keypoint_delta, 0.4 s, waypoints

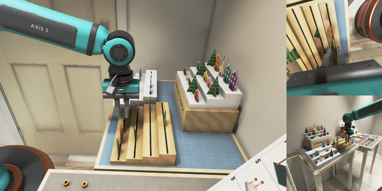R -61 388 507, 0 100 -2, -100 0 -1, 16. Camera 475, 1 53 85, 100 -2 0

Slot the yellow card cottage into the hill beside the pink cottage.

R500540496499500505499500507
